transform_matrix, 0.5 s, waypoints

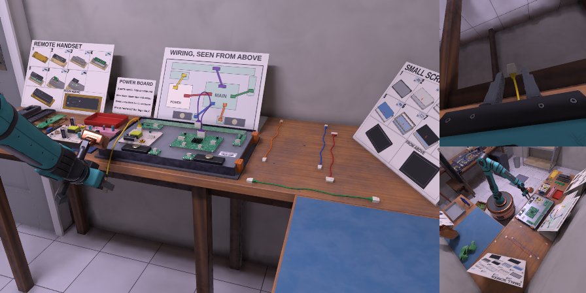R 611 245 741, 69 2 -72, -2 100 0, 33. Base. Camera -105 -508 1347, 81 40 -44, 44 -90 -1
matrix: -0.720 -0.021 0.694 0.611 -0.014 1.000 0.016 0.245 -0.694 0.002 -0.720 0.741; gripper: 0.033
base: 0.000 0.000 0.000

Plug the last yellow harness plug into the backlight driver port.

matrix: -0.720 -0.021 0.694 0.610 -0.013 1.000 0.016 0.245 -0.694 0.002 -0.720 0.751; gripper: 0.000
